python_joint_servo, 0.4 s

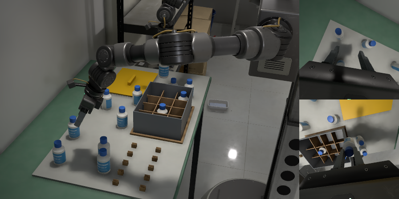R joints 112 -6 -114 87 -65 23 2, 508 23 1082, 0 0 -100, 3 -100 0, 26. L joints 101 44 -123 66 -48 2 -51, 701 502 1021, 43 9 -90, 22 -98 0, 60. Torso joints 826. Base. Camera 140 1561 1824, 23 -82 -52, -96 -28 2
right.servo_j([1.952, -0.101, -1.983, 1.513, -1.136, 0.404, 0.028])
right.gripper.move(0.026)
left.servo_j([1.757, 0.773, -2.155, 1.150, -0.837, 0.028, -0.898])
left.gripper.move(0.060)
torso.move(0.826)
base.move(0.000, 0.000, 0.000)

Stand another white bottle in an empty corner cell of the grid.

right.servo_j([1.926, -0.265, -2.038, 1.260, -1.121, 0.490, -0.038])
right.gripper.move(0.017)
left.servo_j([1.600, 0.673, -2.167, 0.730, -0.652, 0.155, -0.998])
